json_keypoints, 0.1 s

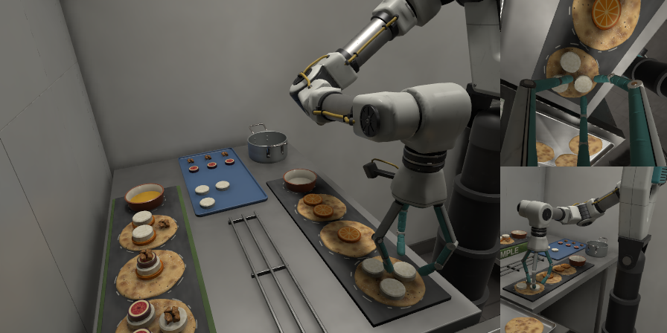R 349 109 44, 0 0 -100, -100 6 0, 49, tips 0 -31 199, 26 15 199, -26 15 199. Base. Camera 757 447 499, -30 -84 -45, -93 37 -7
{"arm": {"points": [349.3, 108.5, 163.9, 383.6, 106.9, 44.0, 315.2, 111.3, 43.9], "thumb": [0.0, -31.4, 199.3], "index": [26.3, 15.1, 199.3], "middle": [-26.2, 15.2, 199.2]}, "base": [0.0, 0.0, 0.000]}

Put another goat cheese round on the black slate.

{"arm": {"points": [366.9, 68.1, 179.0, 403.6, 66.5, 59.0, 330.0, 68.5, 59.1], "thumb": [0.0, -32.6, 199.2], "index": [29.2, 16.4, 199.3], "middle": [-28.0, 16.0, 199.2]}, "base": [0.0, -0.1, 0.000]}
